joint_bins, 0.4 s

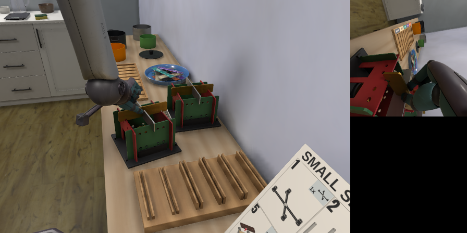R joints 25 63 9 111 -87 -49 -42, 491 47 140, 61 19 -77, -15 98 12, 0, tips 15 39 124, 16 53 126, 6 45 63, -10 43 56, -22 41 51. Torso joints 869. Camera 365 -628 553, 28 79 -54, 95 -32 3

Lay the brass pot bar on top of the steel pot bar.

130 132 131 125 128 130 126 0 128 128 128 128 128 128 128 128 128 128 128 128 128 128 128 127
